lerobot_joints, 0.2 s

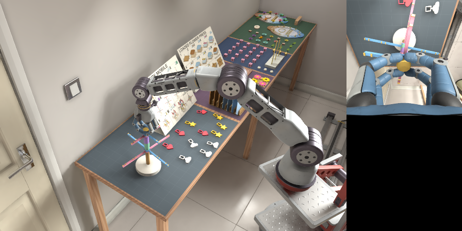R joints 42 47 65 0 68 -163, 791 -466 1032, 0 0 -100, -52 86 0, 1, tips 18 -10 129, 18 7 130, -18 7 130, -18 -8 129. Torso joints 441. Base. Camera 1164 559 2047, -34 -68 -64, -89 45 0
{"j1.pos": 41.6, "j2.pos": 46.6, "j3.pos": 64.9, "j4.pos": -0.1, "j5.pos": 68.3, "j6.pos": -162.8, "grip.pos": 1, "thumb_x.pos": 18.4, "thumb_y.pos": -9.7, "thumb_z.pos": 129.5, "index_x.pos": 18.4, "index_y.pos": 7.4, "index_z.pos": 129.7, "middle_x.pos": -18.4, "middle_y.pos": 7.3, "middle_z.pos": 129.5, "ring_x.pos": -18.4, "ring_y.pos": -8.4, "ring_z.pos": 129.5, "t1.pos": 441.2, "forward.pos": 0.0, "left.pos": 0.0, "turn_left.pos": 0.0}

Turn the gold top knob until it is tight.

{"j1.pos": 41.6, "j2.pos": 47.0, "j3.pos": 64.8, "j4.pos": -0.1, "j5.pos": 68.0, "j6.pos": -141.9, "grip.pos": 0, "thumb_x.pos": 18.4, "thumb_y.pos": -4.1, "thumb_z.pos": 126.6, "index_x.pos": 18.4, "index_y.pos": -2.1, "index_z.pos": 124.9, "middle_x.pos": -18.4, "middle_y.pos": -1.8, "middle_z.pos": 124.7, "ring_x.pos": -18.4, "ring_y.pos": 1.4, "ring_z.pos": 124.6, "t1.pos": 441.2, "forward.pos": -0.1, "left.pos": 0.1, "turn_left.pos": 0.0}
